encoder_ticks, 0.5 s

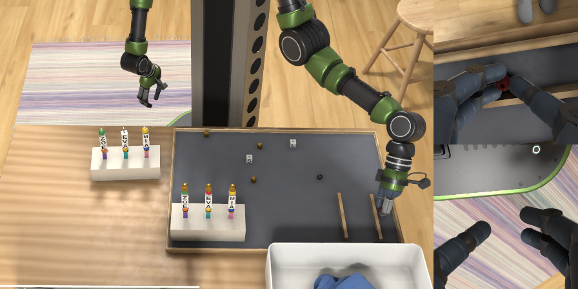R joints -20 -12 37 14 -64 10, 73 -198 506, 0 -1 -100, 100 0 0, 27, tips 0 -23 145, 12 22 147, -12 22 147. L joints 79 27 62 35 -67 118, 248 788 846, 0 0 -100, 91 41 0, 4, tips 0 11 146, 12 -8 146, -12 -11 147. Torso joints 684. Base. Camera 1283 1043 2102, -54 -42 -73, -63 78 2
1817,1910,2468,2207,1324,2156,27,0,-23,145,12,22,147,-12,22,147,2949,2357,2752,2443,1281,3387,4,0,11,146,12,-8,146,-12,-11,147,684,0,0,2048

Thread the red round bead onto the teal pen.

1818,1910,2468,2206,1324,2155,27,0,-23,146,12,21,147,-12,21,147,2885,2275,2921,2409,1219,3461,1,0,5,143,12,-5,145,-12,-5,146,684,0,0,2048
